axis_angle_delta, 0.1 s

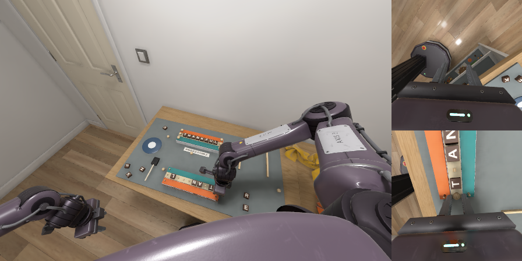R 306 -179 875, 0 0 -100, 86 -51 0, 24. L 293 336 910, -1 1 -100, 99 10 -1, 47. Base. Head -14 50. Camera 130 -18 1577, 62 -16 -77, -25 -97 0

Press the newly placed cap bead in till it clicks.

right position: 0.0 0.0 0.7
left position: 0.0 0.0 0.0
base: 0.0 0.0 0.0
